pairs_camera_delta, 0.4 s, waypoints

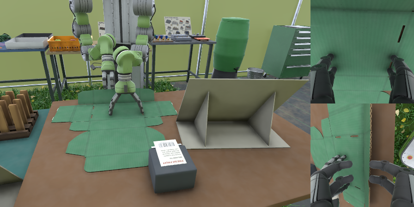R -242 -70 1039, 5 100 -1, -17 2 98, 34, tips 18 -28 130, 18 22 127, -18 23 127, -18 -28 131. L -140 33 957, -1 94 33, 98 -6 18, 126, tips 19 76 146, 18 -76 146, -18 -74 147, -18 74 147. Base. Camera 486, 3 -89 -45

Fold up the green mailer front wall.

R: position x=-2 y=+0 z=+11 rotation rx=+2.5 ry=-0.1 rz=+0.3 grip=+4 thumb thumb_x=+0 thumb_y=+0 thumb_z=+0 index index_x=+0 index_y=+5 index_z=+4 middle middle_x=+0 middle_y=+4 middle_z=+5 ring ring_x=+0 ring_y=+0 ring_z=+0 | L: position x=+0 y=+15 z=+10 rotation rx=+0.1 ry=+0.1 rz=+0.0 grip=-6 thumb thumb_x=+0 thumb_y=-18 thumb_z=+5 index index_x=+0 index_y=+20 index_z=+6 middle middle_x=+0 middle_y=+0 middle_z=+0 | base forward=+0 left=+0 turn_left=+0.0
